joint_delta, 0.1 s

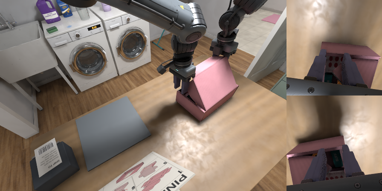R joints 64 25 -112 96 -55 -32 64, 362 -102 972, 9 1 -100, -99 -6 -9, 34. L joints 69 27 -121 101 -50 -30 73, 348 138 973, 9 0 -100, 99 6 9, 34. Torso joints 785. Base. Camera 658 -411 1418, -60 26 -76, 49 87 -9

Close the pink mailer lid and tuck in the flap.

R481497482505536447493499 L475491485502530437503499 B500500500
